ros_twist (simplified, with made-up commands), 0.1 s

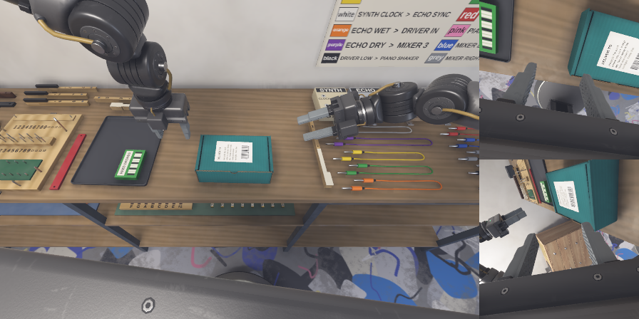R 531 -114 185, -8 89 -44, 4 -44 -90, 60. L 466 223 192, 14 1 -99, 9 -100 0, 60. Base. Head 7 55. Camera 121 11 603, 57 7 -82, 12 -99 0

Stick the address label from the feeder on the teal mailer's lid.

right_twist: {linear: {x: 0.000, y: 0.000, z: 0.000}, angular: {x: 0.00, y: 0.00, z: 0.00}}
right_gripper: {position: 0.060}
left_twist: {linear: {x: 0.000, y: 0.000, z: 0.000}, angular: {x: 0.00, y: 0.00, z: 0.00}}
left_gripper: {position: 0.060}
cmd_vel: {linear: {x: 0.000, y: 0.000}, angular: {z: 0.00}}
head: {pan: 0.00, tilt: 0.00}
